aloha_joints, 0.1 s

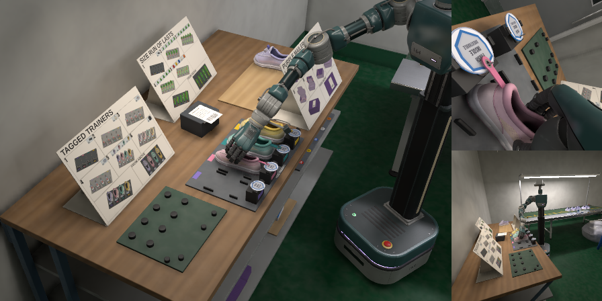R joints 68 20 -85 41 53 -32 -2, 784 -170 877, 24 -34 -91, 85 53 2, 33, tips 15 23 124, 21 70 125, 4 71 126, -12 71 121, -27 68 109. Torso joints 782. Base. Camera 1586 1009 2115, -41 -64 -65, -85 53 0
[1.180, 0.351, -1.477, 0.716, 0.927, -0.553, -0.041, 0.34, 0.015, 0.023, 0.124, 0.021, 0.070, 0.125, 0.004, 0.071, 0.126, -0.012, 0.071, 0.121, -0.027, 0.068, 0.109, 0.782, 0.000, 0.000, 0.000]

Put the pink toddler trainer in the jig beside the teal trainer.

[1.178, 0.345, -1.476, 0.705, 0.930, -0.548, -0.047, 0.19, 0.015, 0.041, 0.120, 0.020, 0.058, 0.122, 0.003, 0.065, 0.123, -0.012, 0.071, 0.121, -0.027, 0.068, 0.109, 0.782, 0.000, 0.000, 0.000]
